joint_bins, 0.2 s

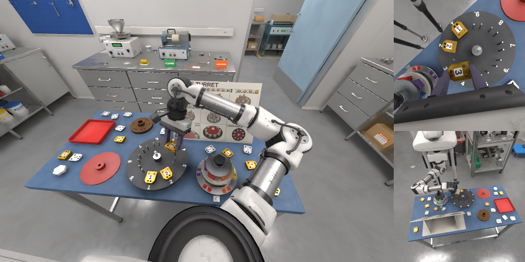R joints 42 90 -73 120 -61 99 -73, 560 153 137, -32 15 -94, 40 92 1, 46. Torso joints 610. Base. Head 8 46. Camera 250 11 553, 69 10 -72, 14 -99 0

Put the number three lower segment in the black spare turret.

132 132 115 139 127 124 93 83 125 128 128 128 128 128
